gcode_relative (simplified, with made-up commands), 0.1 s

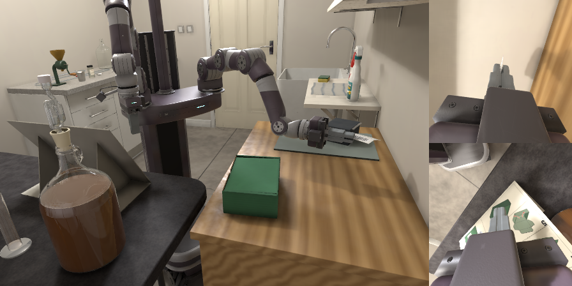R 282 -273 190, 0 -1 -100, 100 -3 0, 0. L 756 252 167, 93 37 0, -1 0 -100, 4. Base. Camera 1209 -529 519, -78 49 -40, 55 83 -5

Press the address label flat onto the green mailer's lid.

T2 G91 G1 X-0.2 Y-9.8 Z-0.1 A0.1 B0.0 C-0.9 S0.0
M100 (base) 2.5 -0.5 0.7
